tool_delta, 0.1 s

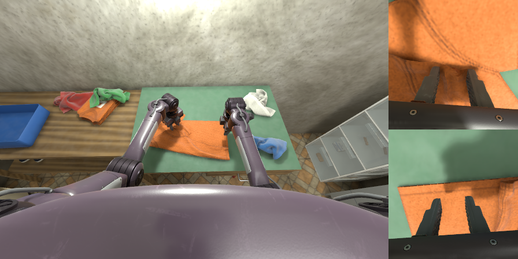R 170 685 386, 0 100 0, -2 0 -100, 32. L -113 722 436, 0 100 0, 70 0 71, 37. Base. Head 0 60. Camera 741, 0 87 50, 100 0 0

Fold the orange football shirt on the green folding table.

R500500500 L500501501500500500497 B500500500
